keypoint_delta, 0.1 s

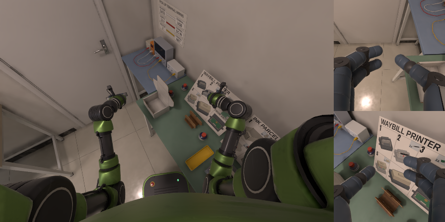R 260 576 471, 12 57 81, 98 6 -19, 42, tips 0 -30 145, 12 29 146, -12 29 146. L -294 605 467, -35 60 72, 90 -1 44, 19, tips 0 17 144, 12 -19 146, -12 -19 146. Base. Camera 929, 0 86 52, 100 0 0

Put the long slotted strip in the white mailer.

R520483505497500502507494504t500499500i500501500m500501500 L511492499471489496490488500t500491497i500508498m500508498
